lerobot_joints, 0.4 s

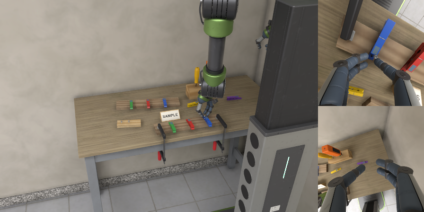R joints 20 -2 130 48 -99 92, 508 -273 361, 50 -5 -87, -21 -98 -6, 25, tips 0 -22 145, 12 20 146, -12 21 146. L joints -27 5 73 -26 -107 -44, 415 95 45, 1 -3 -100, -35 94 -3, 13, tips 0 16 145, 12 -14 147, -12 -14 147. Torso joints 824. Base. Camera -956 724 1038, 82 -22 -53, -27 -96 -1
{"right_j1.pos": 19.9, "right_j2.pos": -1.8, "right_j3.pos": 129.8, "right_j4.pos": 47.6, "right_j5.pos": -99.4, "right_j6.pos": 92.4, "right_grip.pos": 20, "right_thumb_x.pos": 0.0, "right_thumb_y.pos": -21.7, "right_thumb_z.pos": 145.3, "right_index_x.pos": 11.5, "right_index_y.pos": 19.9, "right_index_z.pos": 146.0, "right_middle_x.pos": -11.5, "right_middle_y.pos": 20.5, "right_middle_z.pos": 146.3, "left_j1.pos": -27.4, "left_j2.pos": 5.4, "left_j3.pos": 73.0, "left_j4.pos": -25.7, "left_j5.pos": -106.9, "left_j6.pos": -43.7, "left_grip.pos": 10, "left_thumb_x.pos": 0.0, "left_thumb_y.pos": 15.6, "left_thumb_z.pos": 145.5, "left_index_x.pos": 11.5, "left_index_y.pos": -14.3, "left_index_z.pos": 146.9, "left_middle_x.pos": -11.5, "left_middle_y.pos": -14.3, "left_middle_z.pos": 146.7, "t1.pos": 823.6, "forward.pos": 0.0, "left.pos": 0.0, "turn_left.pos": 0.0}

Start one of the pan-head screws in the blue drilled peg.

{"right_j1.pos": 19.9, "right_j2.pos": -1.8, "right_j3.pos": 129.8, "right_j4.pos": 47.6, "right_j5.pos": -99.4, "right_j6.pos": 92.4, "right_grip.pos": 20, "right_thumb_x.pos": 0.0, "right_thumb_y.pos": -21.7, "right_thumb_z.pos": 145.2, "right_index_x.pos": 11.5, "right_index_y.pos": 19.3, "right_index_z.pos": 146.0, "right_middle_x.pos": -11.5, "right_middle_y.pos": 20.1, "right_middle_z.pos": 146.4, "left_j1.pos": -25.8, "left_j2.pos": 5.4, "left_j3.pos": 73.3, "left_j4.pos": -22.3, "left_j5.pos": -109.2, "left_j6.pos": -37.4, "left_grip.pos": 10, "left_thumb_x.pos": 0.0, "left_thumb_y.pos": 15.7, "left_thumb_z.pos": 145.9, "left_index_x.pos": 11.5, "left_index_y.pos": -14.1, "left_index_z.pos": 147.1, "left_middle_x.pos": -11.5, "left_middle_y.pos": -14.3, "left_middle_z.pos": 147.1, "t1.pos": 823.6, "forward.pos": 0.0, "left.pos": 0.0, "turn_left.pos": 0.0}
